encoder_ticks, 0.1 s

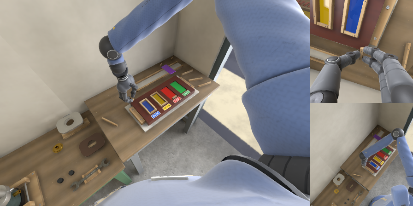R joints 108 11 -125 110 -61 2 56, 678 8 99, 8 -9 -99, -63 77 -12, 5, tips 0 -14 176, 15 14 178, -15 13 178. Torso joints 797. Base. Head -13 53. Camera 130 -20 744, 58 -13 -80, -23 -97 0
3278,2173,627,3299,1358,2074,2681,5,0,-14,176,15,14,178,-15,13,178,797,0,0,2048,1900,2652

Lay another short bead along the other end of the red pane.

3304,2229,580,3324,1411,2052,2417,0,0,-5,172,15,8,176,-15,7,175,797,0,0,2048,1899,2650
